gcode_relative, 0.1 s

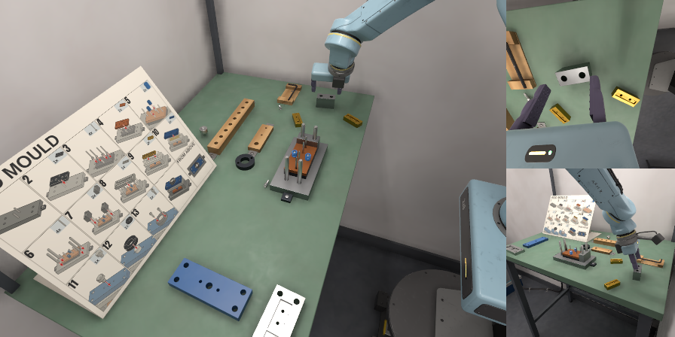R 567 -255 66, 5 -34 -94, -99 -14 0, 65. Camera 440 576 570, 33 -62 -71, -91 -41 -6

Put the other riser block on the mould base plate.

G91 G1 X0.0 Y-0.7 Z-4.0
